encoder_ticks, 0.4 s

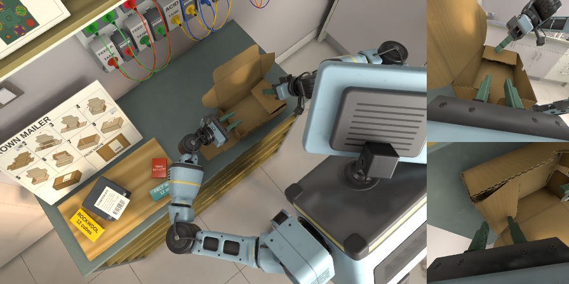R joints 108 41 -76 124 49 -79 89, 543 -103 71, 60 23 -76, 3 95 32, 41. L joints 95 46 -70 94 -41 49 -75, 536 78 68, -2 -96 -27, -100 3 -1, 29. Torso joints 324. Base. Camera 218 367 1165, 26 -15 -95, -61 -79 -4
3282,2509,1188,3454,2608,1145,3063,41,3125,2575,1255,3122,1585,2606,1190,29,324,0,0,2048

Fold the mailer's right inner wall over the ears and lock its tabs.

3277,2504,1183,3445,2606,1151,3059,39,3117,2570,1247,3114,1580,2609,1185,31,324,0,0,2048
